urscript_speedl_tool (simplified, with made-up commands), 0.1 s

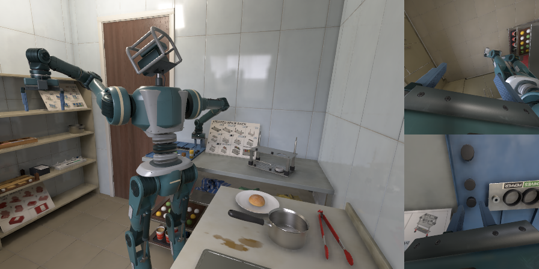R -18 470 1633, 0 100 0, -98 0 19, 34. L -666 93 854, 0 100 0, 77 0 64, 110. Base. Camera 519, 1 22 98, 100 -3 0

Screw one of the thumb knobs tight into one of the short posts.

right: speedl(in_tool([-0.001, 0.002, 0.068, 0.00, 0.00, 0.00]), a=5)
right: rq_move(176)
left: speedl(in_tool([0.000, 0.000, 0.000, 0.00, 0.00, 0.00]), a=5)
left: rq_move(0)
set_base([0.000, 0.000, 0.00])
